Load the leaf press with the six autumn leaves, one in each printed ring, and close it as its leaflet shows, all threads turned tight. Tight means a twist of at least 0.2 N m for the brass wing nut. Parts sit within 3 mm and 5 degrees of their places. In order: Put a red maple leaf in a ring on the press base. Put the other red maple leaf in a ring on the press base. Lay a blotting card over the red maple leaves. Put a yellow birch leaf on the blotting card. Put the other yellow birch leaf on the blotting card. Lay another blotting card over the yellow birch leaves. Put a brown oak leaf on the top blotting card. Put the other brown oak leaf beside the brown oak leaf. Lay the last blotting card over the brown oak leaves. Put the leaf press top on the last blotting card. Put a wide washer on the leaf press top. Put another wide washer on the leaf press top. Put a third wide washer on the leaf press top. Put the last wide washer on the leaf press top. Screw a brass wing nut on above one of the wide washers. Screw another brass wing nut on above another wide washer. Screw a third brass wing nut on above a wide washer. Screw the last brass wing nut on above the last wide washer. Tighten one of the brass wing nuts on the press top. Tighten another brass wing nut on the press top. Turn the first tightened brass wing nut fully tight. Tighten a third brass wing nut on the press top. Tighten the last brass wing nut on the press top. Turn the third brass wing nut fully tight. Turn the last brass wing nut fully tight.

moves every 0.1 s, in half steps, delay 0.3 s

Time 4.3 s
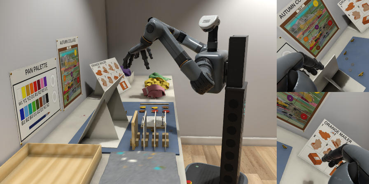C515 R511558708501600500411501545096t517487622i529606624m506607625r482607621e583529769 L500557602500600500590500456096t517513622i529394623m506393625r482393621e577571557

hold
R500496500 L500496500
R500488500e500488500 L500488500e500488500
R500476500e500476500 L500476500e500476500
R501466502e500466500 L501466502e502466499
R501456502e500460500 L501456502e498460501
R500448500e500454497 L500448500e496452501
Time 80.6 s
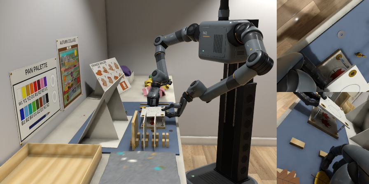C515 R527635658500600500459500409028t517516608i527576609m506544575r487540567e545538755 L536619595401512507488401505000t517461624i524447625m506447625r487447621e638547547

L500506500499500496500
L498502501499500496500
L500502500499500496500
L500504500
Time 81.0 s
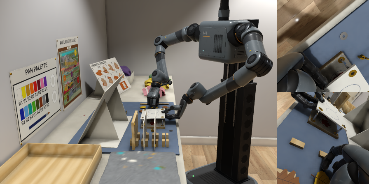C515 R527635658500600500459500409028t517516608i527576609m506544575r487540567e545538755 L536622595401513507487401505000t517461624i524447625m506447625r487447621e637548547

L498504501500500497500
L498502501500500494500t505466484i497528485m500506497r500504498
L498502501
L498504501500500497500
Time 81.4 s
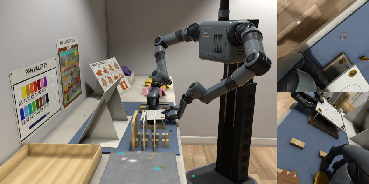C515 R527635658500600500459500409028t517516608i527576609m506544575r487540567e545538755 L536623595402516507484401506000t517461624i524447625m506447625r487447621e636548547

L498504501499500496500
hold
hold
Rt501503500i500497500 Lt504473488i498521490m500504498r500504498
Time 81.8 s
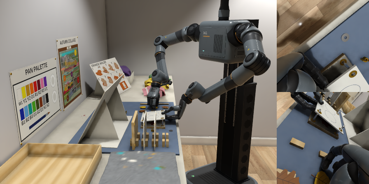C515 R527635658500600500459500409028t517516608i527576609m506544575r487540567e545538755 L536624595402519507481402505000t517462624i524448625m506447625r487447621e635547547

Rt500505500i499495500 Lt501490497i499507497m500501499r500501499
Rt500505500i499495500 Lt500501500i500499500m500499500r500499500
Rt500504500i500495500 Lt500501500i500499500m500499500r500499500
Ri499495500 Lt500502500i500499500m500498500r500498500
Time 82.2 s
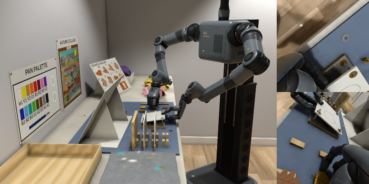C515 R527635658500600500459500409026t517517608i527575609m506544575r487540567e545538755 L536624595402520507480402506000t517462624i524448625m506447625r487447621e634547547

Rt500501500i500497500 Lt500502500i500498500m500498500r500497500
Rt500498499i500499499m500500499r500500499 L500500500t500505500i501493500m500495500r500495500
Ri500500499 Lt500505499i501488500m500495500r499494500
Rm500500498r500500498 Lt500502499i501494499
